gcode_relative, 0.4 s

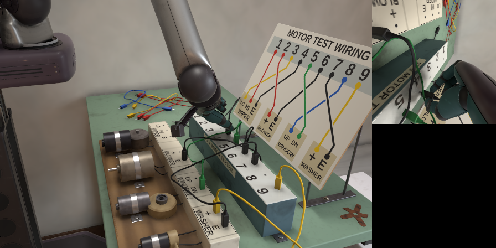R 505 -234 117, 75 3 -66, -15 98 -14, 5, tips 16 33 124, 16 61 125, 6 44 69, -10 41 62, -22 40 56. Base. Camera 148 -930 489, 30 85 -43, 94 -33 0

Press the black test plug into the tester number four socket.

G91 G1 X3.4 Y0.4 Z11.2 A0.0 B0.0 C0.0 S6.4
M100 (thumb) 1.7 0.0 -0.3
M100 (index) 0.3 -0.4 -1.2
M100 (middle) -0.2 -0.1 1.4
M100 (ring) 0.1 0.0 2.1
M100 (little) 0.4 -0.3 1.3
